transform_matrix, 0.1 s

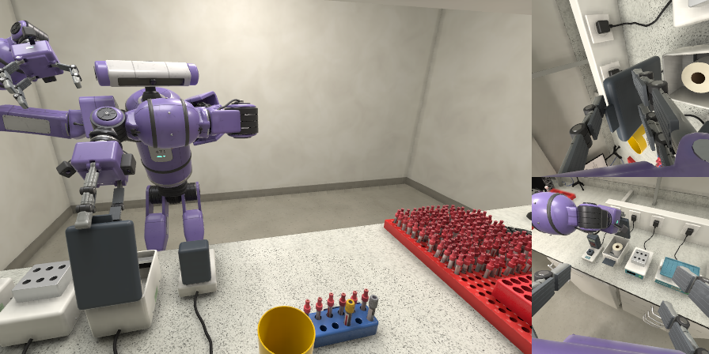R 369 -209 458, 70 37 -61, 30 -93 -22, 128. L 740 -20 243, 80 0 -59, -59 0 -80, 47. Camera 1217 200 495, -91 21 -36, 22 98 0
right matrix: 0.647 0.303 0.700 0.369 0.030 -0.927 0.373 -0.209 0.762 -0.220 -0.609 0.458; gripper: 0.128
left matrix: 0.001 -0.594 0.804 0.740 -1.000 0.000 0.001 -0.020 -0.001 -0.804 -0.594 0.243; gripper: 0.047

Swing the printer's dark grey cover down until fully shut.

right matrix: 0.647 0.302 0.700 0.370 0.030 -0.928 0.372 -0.209 0.762 -0.219 -0.609 0.457
left matrix: 0.001 -0.579 0.816 0.700 -1.000 -0.002 -0.001 -0.020 0.002 -0.816 -0.579 0.237; gripper: 0.037
